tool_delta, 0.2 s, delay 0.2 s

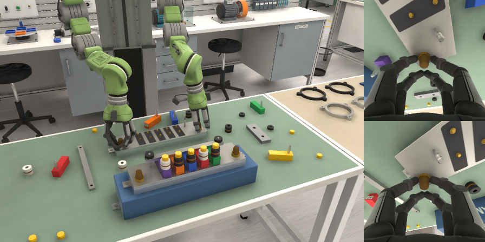R -216 633 883, -3 98 -21, 99 0 -13, 21, tips 18 -18 146, 18 18 146, -18 6 146, -18 -6 146. L 81 632 1008, 22 98 -1, 6 0 100, 24, tips 18 19 147, 18 -21 147, -18 -7 147, -18 7 147. Base. Camera 680, 0 52 85, 100 0 0

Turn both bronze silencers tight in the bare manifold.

R500499500501500506479t500537477i500450462m500454458r500546458 L500499500502500507476t500455468i500558452m500552445r500448445 B500500500
